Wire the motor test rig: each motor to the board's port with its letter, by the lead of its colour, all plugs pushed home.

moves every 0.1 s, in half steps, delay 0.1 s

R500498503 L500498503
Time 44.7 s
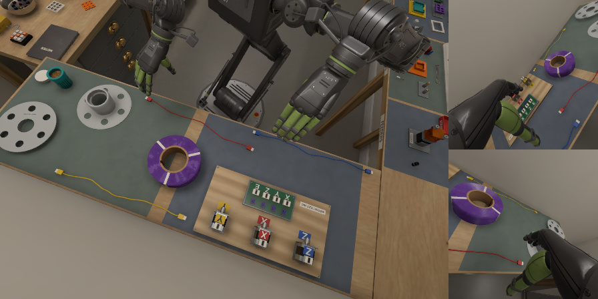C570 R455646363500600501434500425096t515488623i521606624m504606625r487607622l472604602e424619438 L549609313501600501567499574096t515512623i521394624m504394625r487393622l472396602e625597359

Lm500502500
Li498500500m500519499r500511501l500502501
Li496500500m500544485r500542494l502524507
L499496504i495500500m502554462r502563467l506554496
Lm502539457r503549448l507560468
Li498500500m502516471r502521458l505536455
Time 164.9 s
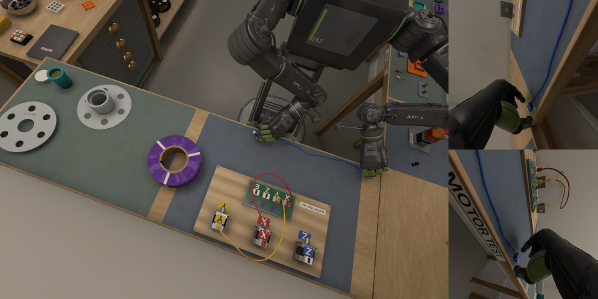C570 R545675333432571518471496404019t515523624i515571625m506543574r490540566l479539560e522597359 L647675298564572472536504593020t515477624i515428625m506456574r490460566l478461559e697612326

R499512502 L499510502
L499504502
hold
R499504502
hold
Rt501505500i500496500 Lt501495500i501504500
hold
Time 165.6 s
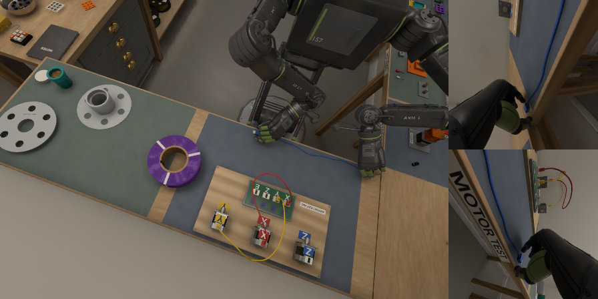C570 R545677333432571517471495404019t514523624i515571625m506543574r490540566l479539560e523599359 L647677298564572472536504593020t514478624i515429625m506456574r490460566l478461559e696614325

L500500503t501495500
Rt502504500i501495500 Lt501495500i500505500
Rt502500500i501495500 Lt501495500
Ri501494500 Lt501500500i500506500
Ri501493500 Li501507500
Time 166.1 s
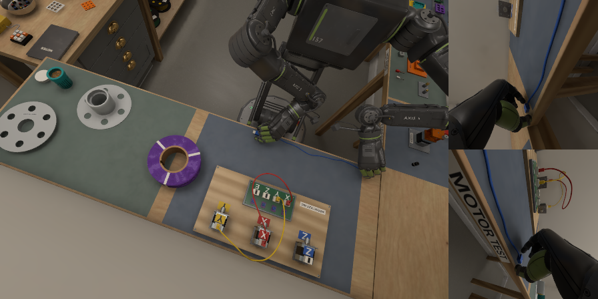C570 R545677332432571517471495404016t513526624i514570626m506543574r490540566l479539560e523599359 L647676298564572472536504593015t514473625i514431626m506456574r490460566l478461559e696614325

Ri501492499 Li501508500
Ri501491499 Li501509499
R498504506i501491499 Li501510499
Rt501501500i501491499 Li501511499
Ri501490499
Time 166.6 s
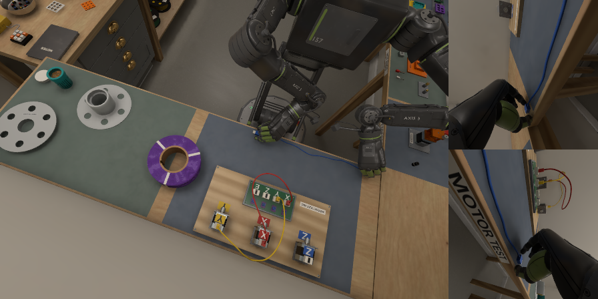C570 R545676332432571517471495404016t514525624i515567627m506543574r490540566l479539560e523599359 L647676298564572472536505593013t514474625i515436627m506456574r490460566l478461559e696614325

Ri501489499 Li502512499
Ri502488499 Lt501495499i502510497
Ri502487498 Lt501490498i502514495m500500498r500500498l500500499
Rt501503499 Lt502485496i503517493m500500497r500500497l501500497
Rt502509498i503484495m500500498r500500499l500500499 Lt502484496i503516494m500500497r500500497
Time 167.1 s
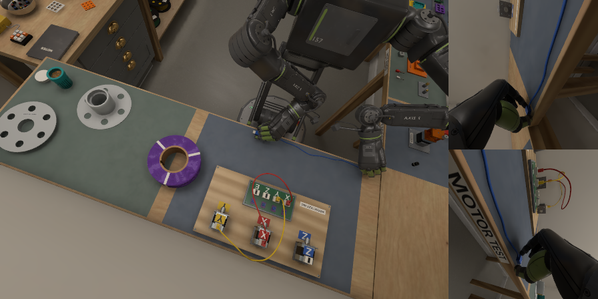C570 R545676332432571517471494404013t514525624i515562628m506543574r490540566l479539560e523599359 L647676298564572472536505593008t515473625i516445625m506456573r490460565l478461559e696614325

Rt502515497i504480493m500500497r500500497l500500497 Li502513495m500500497r500500497l501499497
Rt502516496i504479492m500500497 Lm500500497r500500497
Ri503484494m500500497r500500497l501500497 Lm500500497r500500497l500500498
Rm500500497r500500497 Lm500500497r500500497l500500498
Rm500500497r500500497l501501498
Rt501511497i502490496l500500498 Lt501489497i502509496m500500498l500500499
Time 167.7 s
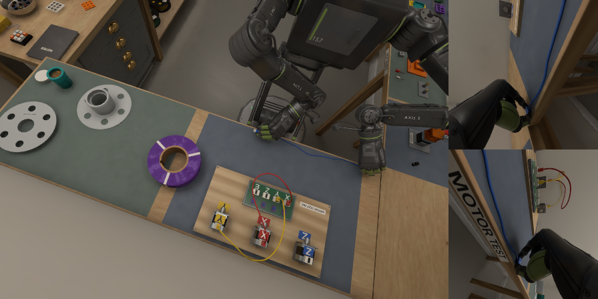C570 R545676333432571517471495405007t515527624i517553625m506543569r490540561l479540556e523599359 L647676298564572472536505593006t515472624i516447625m506456567r490460559l479460554e696614325

R499504507t500504499i500497499m500500501r500500501l500500501 L500500506t500496499i500503499m500500501r500500501l500500501
R499500510t500499500i500501500m500500502 L501498508t500501500i500499500
R499500510t500496500i500503500 L501498508t500504500i500497500
R499498510t500494500i500504499 L501496508t500506500i499496500
R499500510t500490500i499517499m500500502r500500502l500500502 L501498508t500510500i499484500m500500502r500500502l500500502
